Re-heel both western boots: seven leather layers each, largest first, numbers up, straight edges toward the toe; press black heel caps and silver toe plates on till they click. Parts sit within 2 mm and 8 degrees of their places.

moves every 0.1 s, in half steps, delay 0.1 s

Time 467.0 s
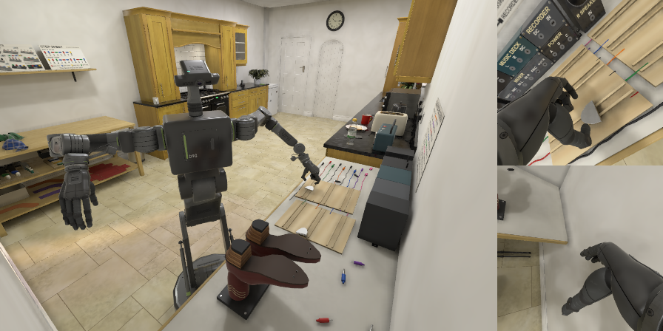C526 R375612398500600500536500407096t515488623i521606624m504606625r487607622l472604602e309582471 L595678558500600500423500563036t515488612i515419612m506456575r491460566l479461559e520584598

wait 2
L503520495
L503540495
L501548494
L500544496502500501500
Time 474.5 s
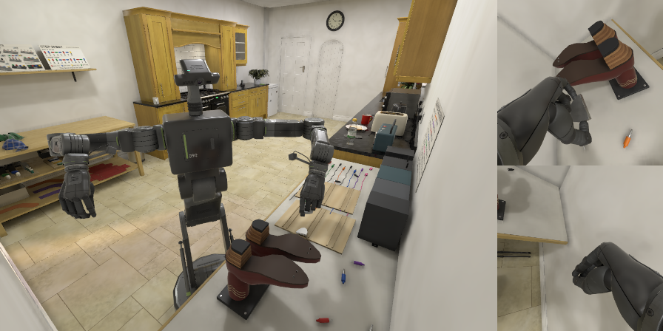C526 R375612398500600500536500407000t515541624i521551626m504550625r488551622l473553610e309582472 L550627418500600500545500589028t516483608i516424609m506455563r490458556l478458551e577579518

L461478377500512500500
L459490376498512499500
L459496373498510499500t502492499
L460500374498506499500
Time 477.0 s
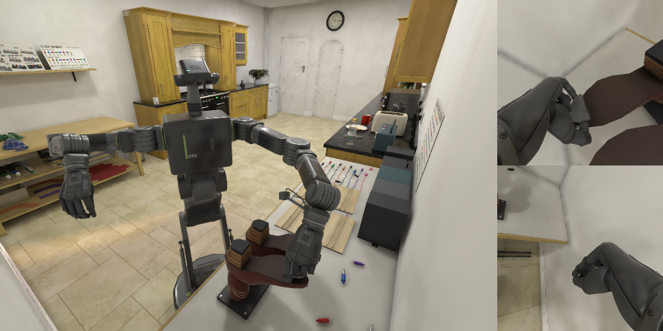C526 R375612398500600500536500407000t515541624i521551626m504550625r488551622l473553610e309582472 L532632359502600500556499583028t516483609i516424609m506455563r490458556l478458551e546583455

L502508504494500494500
L503506502
hold
L501502503
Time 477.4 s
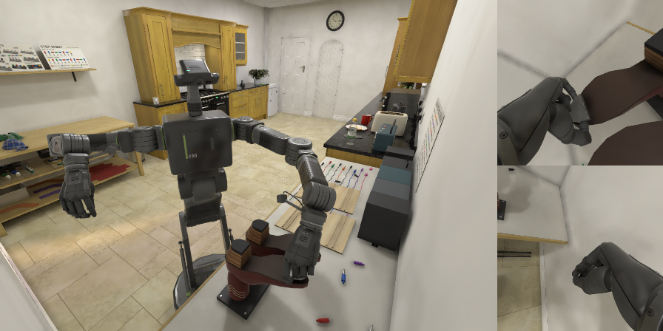C526 R375612398500600500536500407000t515541624i521551626m504550625r488551622l473553610e309582472 L532634359506600496557500582028t516483609i516424609m506455563r490458556l478458551e548584457

L501502503
hold
hold
hold
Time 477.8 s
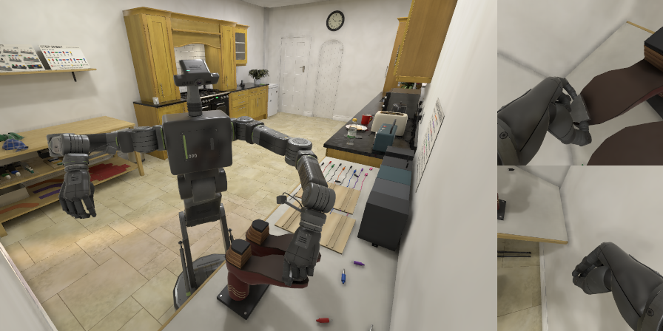C526 R375612398500600500536500407000t515541624i521551626m504550625r488551622l473553610e309582472 L532635359506600496557500582028t516483608i516424609m506455563r490458556l478458551e548584457

L502492501
L502486501499502497500
hold
L501494503500500500500
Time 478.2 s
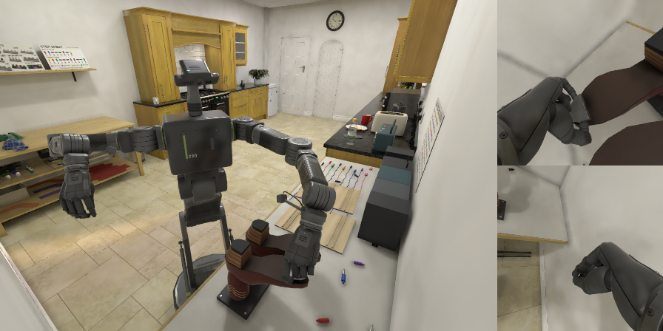C526 R375612398500600500536500407000t515541624i521551626m504550625r488551622l473553610e309582472 L532634359507600495557500582028t516483608i516424609m506455563r490458556l478458551e548584457

hold
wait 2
L502500504
L501502503498500499500
L501502503
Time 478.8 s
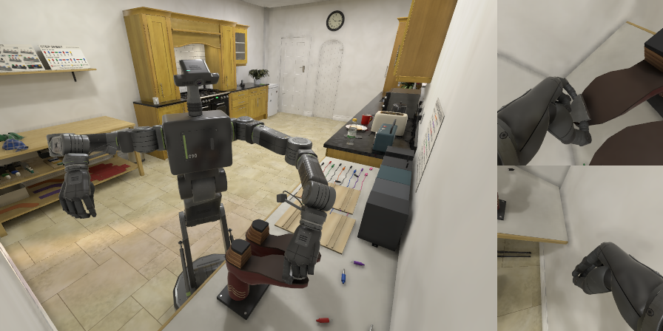C526 R375612398500600500536500407000t515541624i521551626m504550625r488551622l473553610e309582472 L532634359507600496557500582028t516483608i516424609m506455563r490458556l478458551e548584457

L501504503
L501504503
L501504503
L502502501t502492499
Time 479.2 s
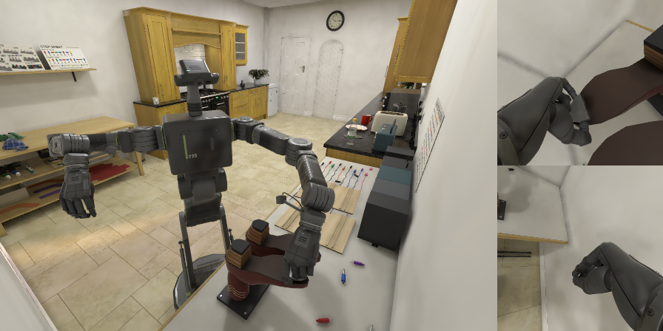C526 R375612398500600500536500407000t515541624i521551626m504550625r488551622l473553610e309582472 L532635359507600495557500582028t516483608i516424609m506455563r490458556l478458551e548584457

hold
hold
L501500503
hold
L502498504
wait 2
L502498501
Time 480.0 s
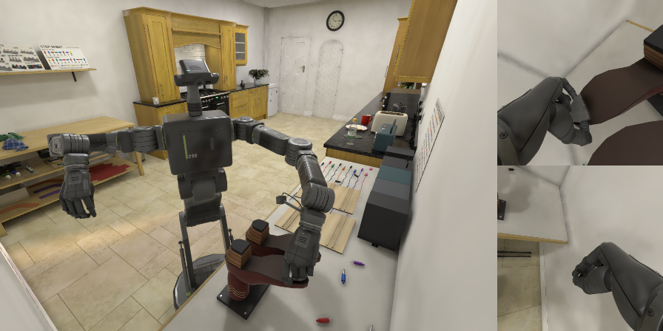C526 R375612398500600500536500407000t515541624i521551626m504550625r488551622l473553610e309582472 L532635359507600495557500582028t517483609i516424609m506455563r490458556l478458551e548584457

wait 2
L501500503t501487497i502512496
L501502503t500485496i502514495
L502506501t501483494i503515493r500499500
L502506501
hold
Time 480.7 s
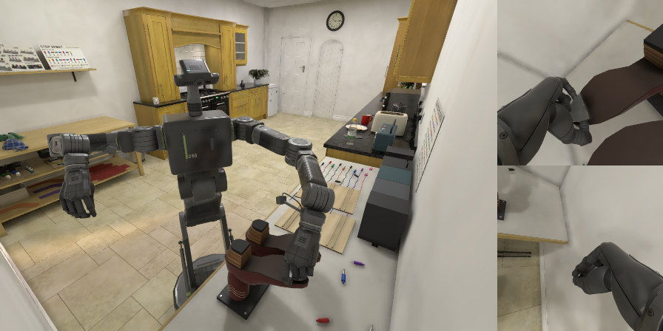C526 R375612398500600500536500407000t515541624i521551626m504550625r488551622l473553610e309582472 L532635359507600495557500582028t516482608i516424608m506455563r490457556l478458551e548585457

hold
L502504501
L502502501
L499502502
hold
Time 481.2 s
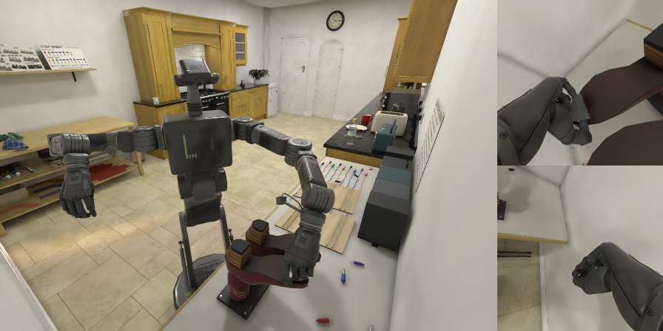C526 R375612398500600500536500407000t515541624i521551626m504550625r488551622l473553610e309582472 L532636359507600495557500582027t517482607i517424607m506455563r490457556l478458551e548585457

L501500503
L502500504
hold
L503496502
L504498500
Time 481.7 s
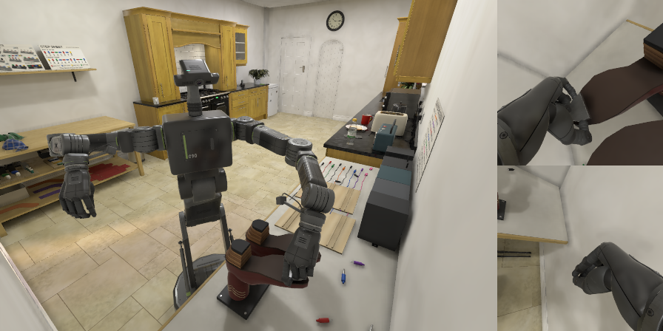C526 R375612398500600500536500407000t515541624i521551626m504550625r488551622l473553610e309582473 L532636359507600495557500582027t516482607i517424607m506455563r490457556l478458551e548585457

L503502502
hold
L503506502
L502506501
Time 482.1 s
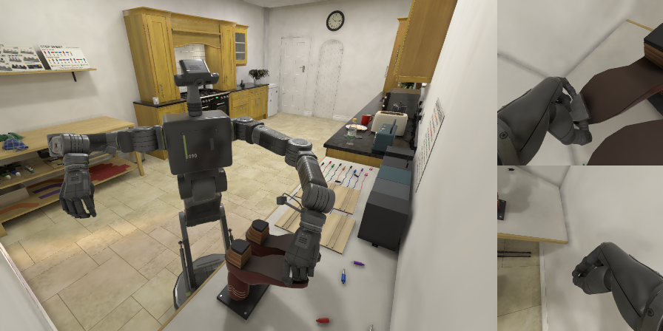C526 R375612398500600500536500407000t515541624i521551626m504550625r488551622l473553610e309582472 L532636359507600495557500582027t517481607i517424607m506455563r490457556l478458551e548585457

L502506504
L502508504
hold
L503510502
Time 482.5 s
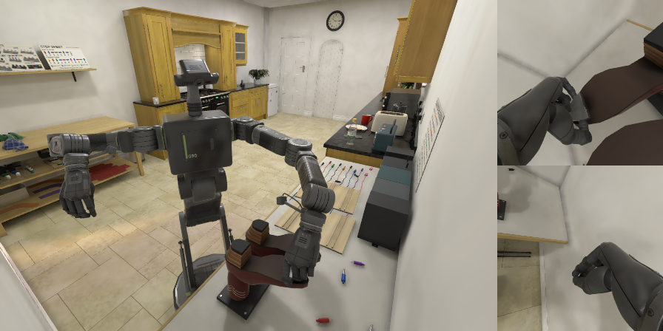C526 R375612398500600500536500407000t515541624i521551626m504550625r488551622l473553610e309582472 L532636359507600495557500582027t516481606i517424607m506455563r490457556l478458551e548585457

L503510502500500500500
hold
L503508502
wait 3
L503506499
L501504498
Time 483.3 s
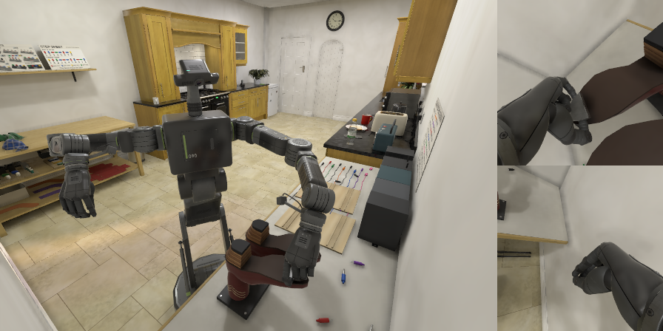C526 R375612398500600500536500407000t515541624i521551626m504550625r488551622l473553610e309582472 L532636359507600494557501582027t516481606i517424607m506455563r490457556l478458551e548585457

hold
L498502499
L497502498
hold
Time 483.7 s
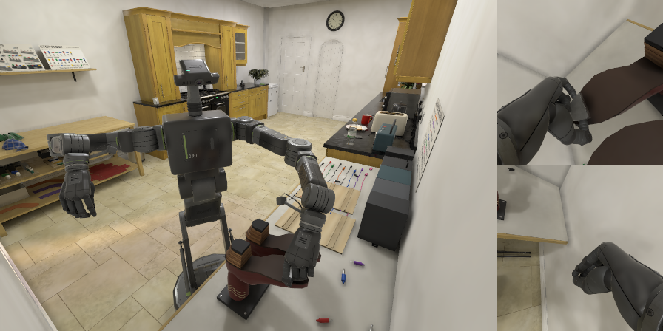C526 R375612398500600500536500407000t515541624i521551626m504550625r488551622l473553610e309582472 L532636359507600495557500582027t517481606i517424607m506455563r490457556l478458551e548585457

L496500502
L499500502
L503502502
L503504502
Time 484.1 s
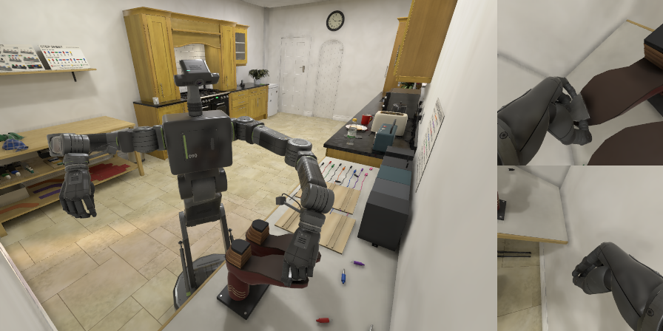C526 R375612398500600500536500407000t515541624i521551626m504550625r488551622l473553610e309582472 L532636359507600495557500582027t517481607i517424607m506455563r490457556l478458551e548585457

L502506501
hold
L503506502
L501504506
hold
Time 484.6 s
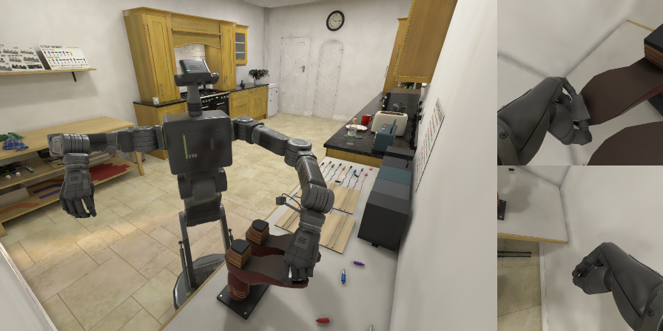C526 R375612398500600500536500407000t515541624i521551626m504550625r488551622l473553610e309582472 L532636359507600495557501582027t517481606i517424607m506455563r490457556l478458551e548585457

L501504506
L505500508
L504502509
L505500508
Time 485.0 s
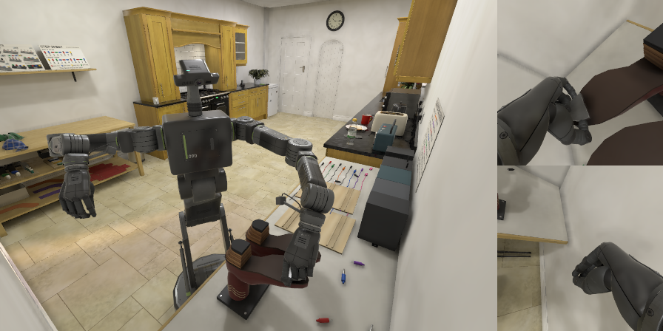C526 R375612398500600500536500407000t515541624i521551626m504550625r488551622l473553610e309582472 L532636359507600495557500582027t516481606i517423607m506455563r490457556l478458551e549585457

L506498506
L507500504
L504502500
L504504500
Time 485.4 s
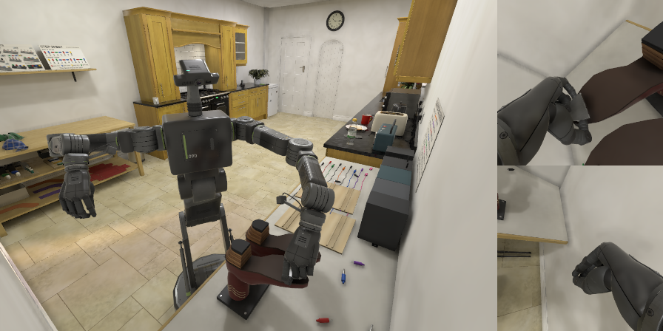C526 R375612398500600500536500407000t515541624i521551626m504550625r488551622l473553610e309582472 L532636360507600495557500582027t516481607i517423607m506455563r490457556l478458551e549585458

L503506502
L505506503
L504506500
L506504499t502486497
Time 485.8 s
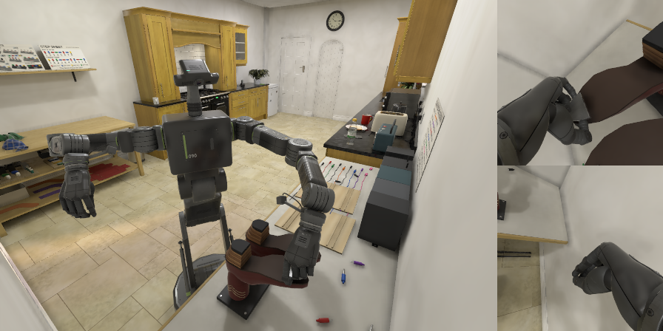C526 R375612398500600500536500407000t515541624i521551626m504550625r488551622l473553610e309582472 L532636360507600495557501582027t517481606i517423607m506455563r490457556l478458551e549585458

L507502500
hold
L504500498
L504500498
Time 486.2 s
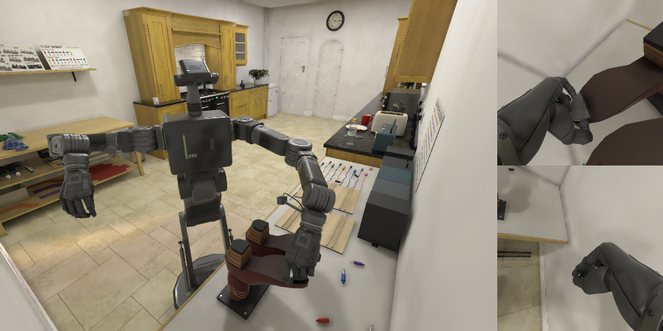C526 R375612398500600500536500407000t515541624i521551626m504550625r488551622l473553610e309582472 L533636359507600495557500582027t518481606i517424607m506455563r490457556l478458551e549585457

L504500498
L501498498
L498498499
L498502499
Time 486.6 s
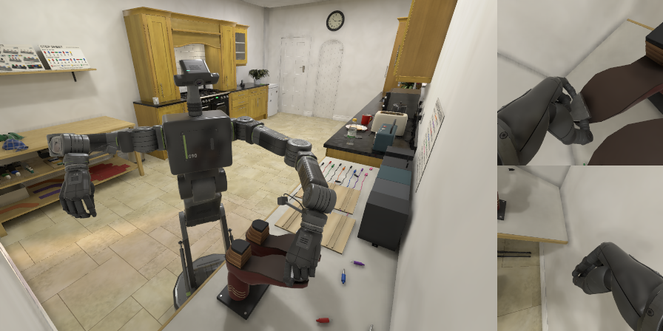C526 R375612398500600500536500407000t515541624i521551626m504550625r488551622l473553610e309582472 L533636359507600495557500582027t518481607i517424607m506455563r490457556l478458551e548585457

L499504502
hold
L501506503
hold
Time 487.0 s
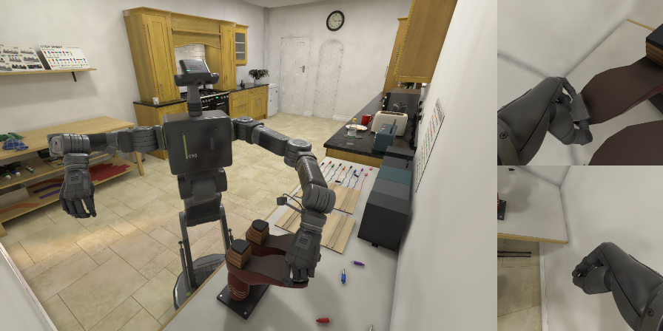C526 R375612398500600500536500407000t515541624i521551626m504550625r488551622l473553610e309582472 L533636359507600495557500582027t517481606i517424607m506455563r490457556l478458551e548586456

hold
L497504501
hold
L497502501
L494500501
hold
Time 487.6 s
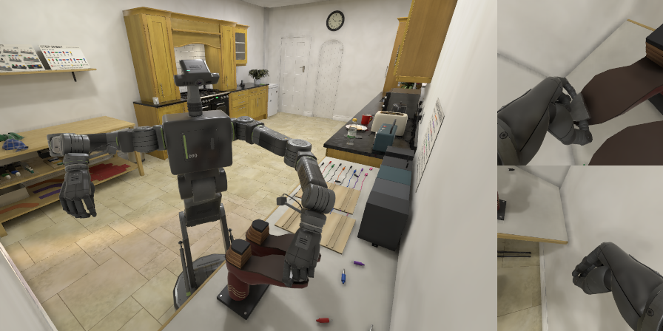C526 R375612398500600500536500407000t515541624i521551626m504550625r488551622l473553610e309582472 L532636359507600495557500582027t517482607i517424607m506455563r490457556l478458551e548586456

L494500501
hold
L499500502
L501502503
L501504503
L501506503
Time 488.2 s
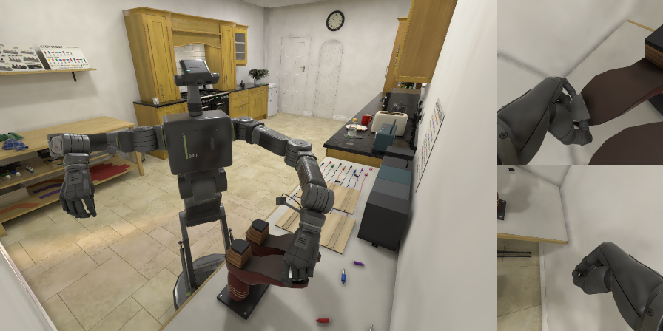C526 R375612398500600500536500407000t515541624i521551626m504550625r488551622l473553610e309582472 L532636359507600495557500582027t517482607i517424607m506455563r490457556l478458551e548586457

L499506502
hold
L496504502
L495504504
hold
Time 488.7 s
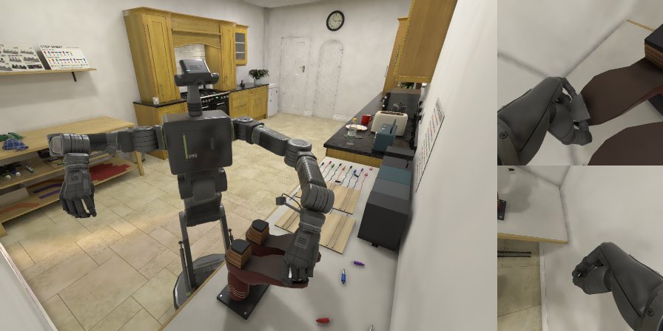C526 R375612398500600500536500407000t515541624i521551626m504550625r488551622l473553610e309582472 L532636359507600495557500582027t516482606i517424607m506455563r490457556l478458551e548586457

L497500505
hold
L501504503
hold
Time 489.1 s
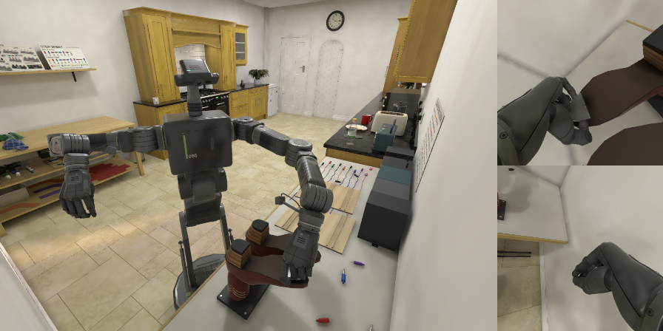C526 R375612398500600500536500407000t515541624i521551626m504550625r488551622l473553610e309582472 L531636359507600495557500582027t517482607i517424607m506455563r490457556l478458551e548586457

L503506502
hold
L502506504
L505504508
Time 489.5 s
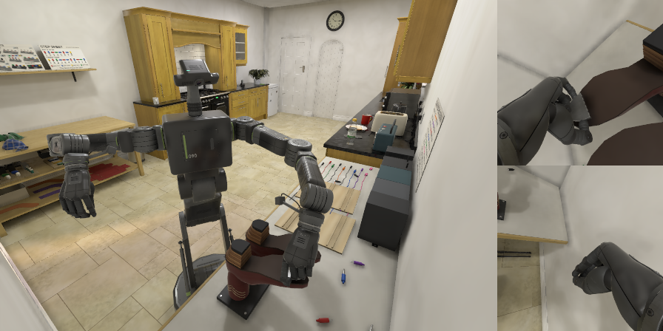C526 R375612398500600500536500407000t515541624i521551626m504550625r488551622l473553610e309582472 L531636359507600495557500582027t517482606i517424607m506455563r490457556l478458551e548586457

hold
L506502506
L507500507
hold
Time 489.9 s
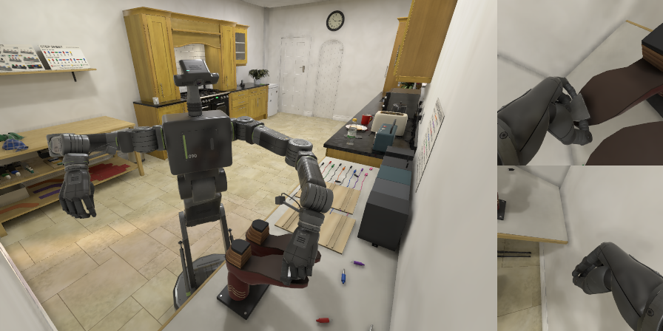C526 R375612398500600500536500407000t515541624i521551626m504550625r488551622l473553610e309582472 L532636360507600495557500582027t517482606i517424607m506455563r490457556l478458551e549586458

L508500505
L507498504
L506500501
L503504499
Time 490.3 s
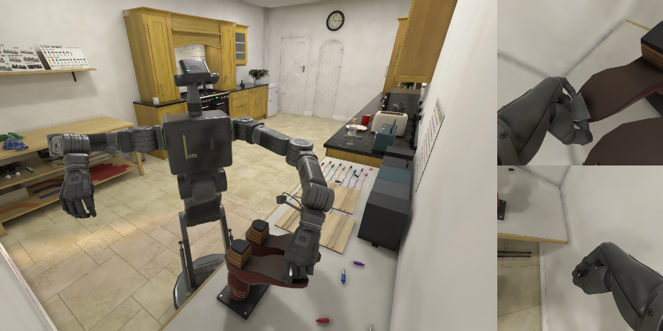C526 R375612398500600500536500407000t515541624i521551626m504550625r488551622l473553610e309582472 L533636360507600495557500582027t518482607i517424607m506455563r490457556l478458551e550586458

L498504499t500485496
L498506499
hold
L501502498
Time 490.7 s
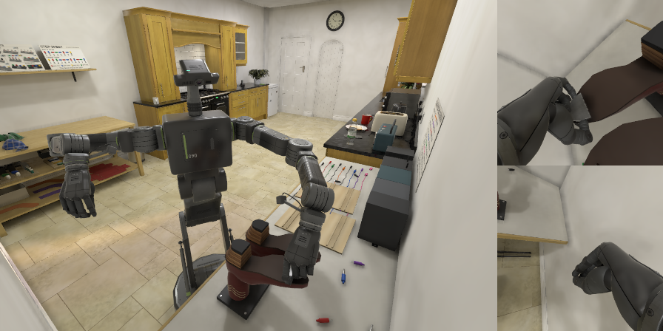C526 R375612398500600500536500407000t515541624i521551626m504550625r488551622l473553610e309582472 L532636360507600495557500582027t517482606i517424607m506455563r490457556l478458551e549586458

L502502497
hold
L502498497
L504500498
